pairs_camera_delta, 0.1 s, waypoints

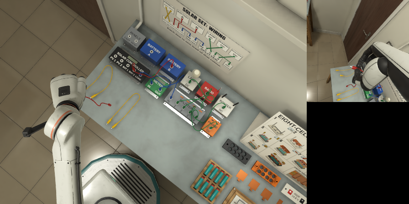R -301 -12 969, -8 19 98, -23 -96 16, 0, tips 25 53 154, 26 77 156, 9 64 88, -15 61 80, -31 59 72. Base. Camera 1404, 1 -16 -99

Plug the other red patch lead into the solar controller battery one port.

position x=+0 y=+3 z=+19 rotation rx=+0.0 ry=-0.9 rz=-4.2 grip=+1 thumb thumb_x=+1 thumb_y=+10 thumb_z=-5 index index_x=+2 index_y=-9 index_z=-5 middle middle_x=+0 middle_y=-1 middle_z=+1 ring ring_x=+0 ring_y=+0 ring_z=+0 little little_x=+1 little_y=-1 little_z=+0 | base forward=+0 left=+0 turn_left=+0.0
